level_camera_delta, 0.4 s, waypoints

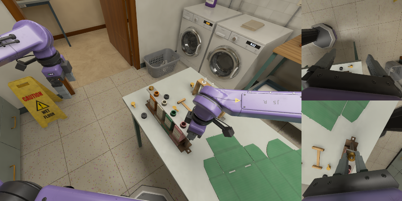R 168 500 229, 0 100 0, -49 0 -87, 24. L -342 393 389, 0 100 0, -21 0 98, 94. Base. Camera 651, 0 78 63, 100 0 0

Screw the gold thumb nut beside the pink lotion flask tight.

R499500501500500500514 L499500501 B500500500
